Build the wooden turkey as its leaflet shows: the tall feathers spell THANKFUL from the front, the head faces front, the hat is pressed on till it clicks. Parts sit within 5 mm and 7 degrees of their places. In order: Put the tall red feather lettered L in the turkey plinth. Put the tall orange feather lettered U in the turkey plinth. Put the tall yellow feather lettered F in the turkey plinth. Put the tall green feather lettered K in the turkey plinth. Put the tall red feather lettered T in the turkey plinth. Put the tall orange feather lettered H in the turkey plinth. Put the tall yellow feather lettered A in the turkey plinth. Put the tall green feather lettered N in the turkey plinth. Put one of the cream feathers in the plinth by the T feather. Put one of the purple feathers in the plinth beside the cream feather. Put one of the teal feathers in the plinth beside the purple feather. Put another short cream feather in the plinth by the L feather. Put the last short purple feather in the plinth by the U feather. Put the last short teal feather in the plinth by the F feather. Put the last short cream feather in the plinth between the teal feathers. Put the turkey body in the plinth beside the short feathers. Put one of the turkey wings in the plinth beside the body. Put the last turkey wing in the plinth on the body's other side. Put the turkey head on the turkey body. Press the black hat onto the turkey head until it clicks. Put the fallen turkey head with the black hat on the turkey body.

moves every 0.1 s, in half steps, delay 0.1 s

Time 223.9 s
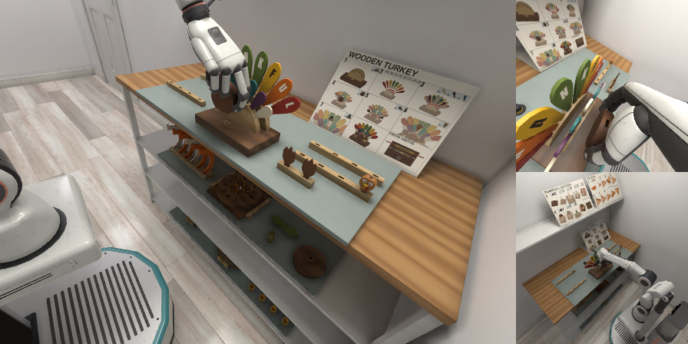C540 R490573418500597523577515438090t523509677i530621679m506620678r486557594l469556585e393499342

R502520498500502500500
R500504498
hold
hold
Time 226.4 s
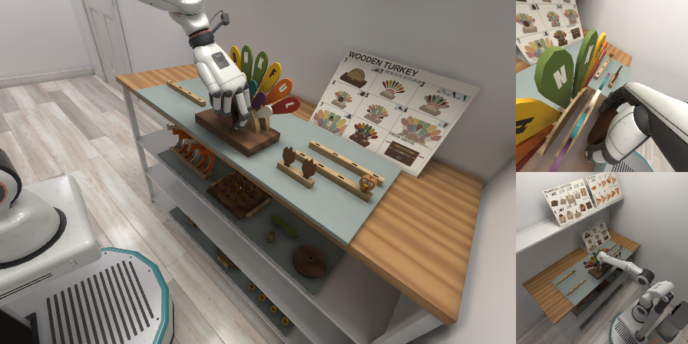C540 R491584417500598522575515435083t523513677i531616679m506619677r486557594l469556585e395500344

Rt497503498i498505498
Rt497504498i497505498m500499501
Rt498505498i498504499m500496500
Rt499506500i499501501m500494500
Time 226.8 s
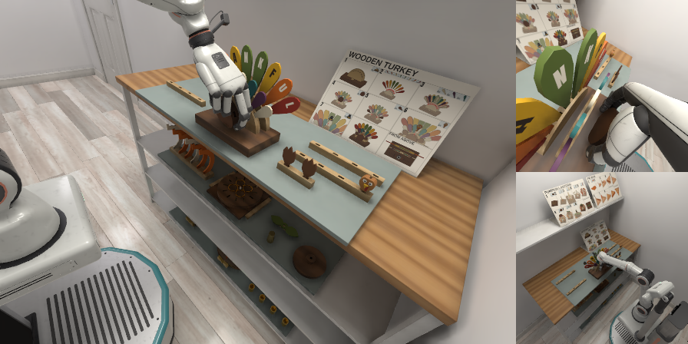C540 R491584417500598522575515435086t521513676i529621677m506621679r486557594l469556585e395500344

Rt499506501i501496501m500492498
hold
R498488498
R498478498
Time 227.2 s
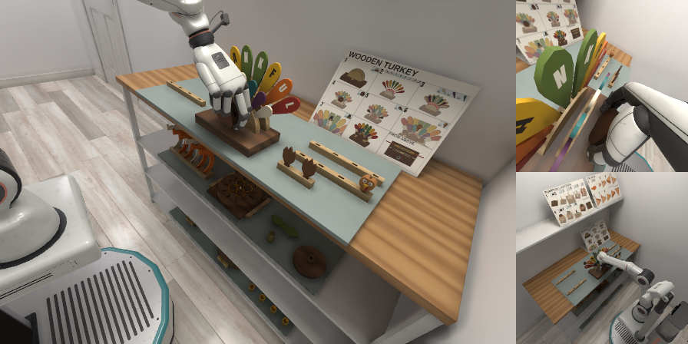C540 R491584417500598522575515435085t520513676i529619678m505619678r486557594l469556585e395500344

R500480498
hold
hold
hold
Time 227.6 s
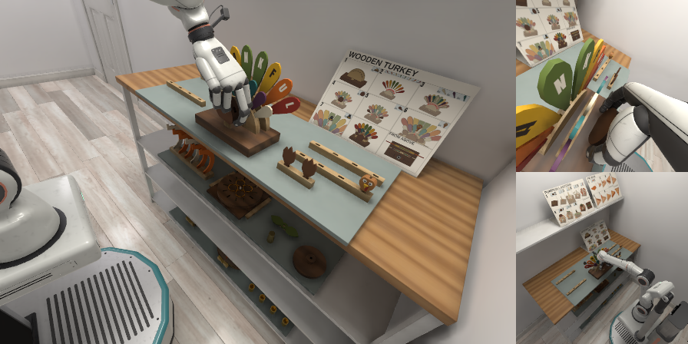C540 R491582417500598522575515435085t520513676i529619678m505619678r486557594l469556585e395500344

hold
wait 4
R500496498498500504500
R502492500496498510500
R504490502494496514500
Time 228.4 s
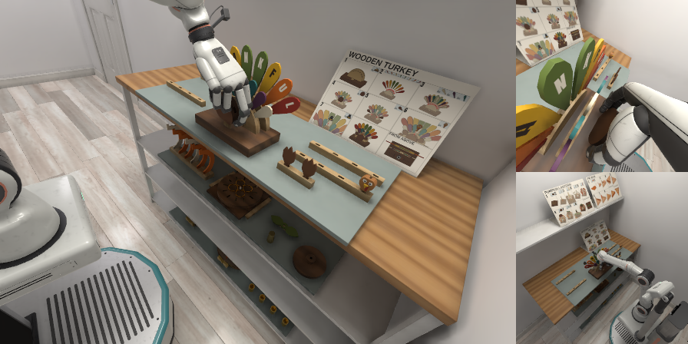C540 R491582417499598521575515435085t520513676i529619678m505619678r486557594l469556585e395500345

R504492502492496518500
R504494502490496522500
R506496502490496522500
R506502502492496522500
